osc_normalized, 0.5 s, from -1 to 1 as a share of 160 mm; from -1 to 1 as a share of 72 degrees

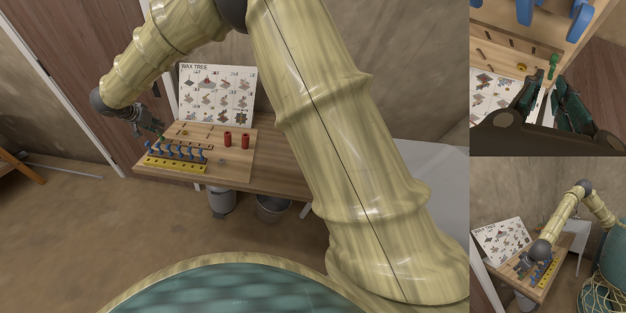R 741 304 98, 62 -16 -77, 24 97 -1, 24. Base. Camera 132 -5 478, 72 -4 -69, -6 -100 0

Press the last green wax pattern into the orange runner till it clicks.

[0.058, -0.012, -0.159, 0.000, 0.000, 0.000, 0.57, 0.000, 0.000, 0.000]
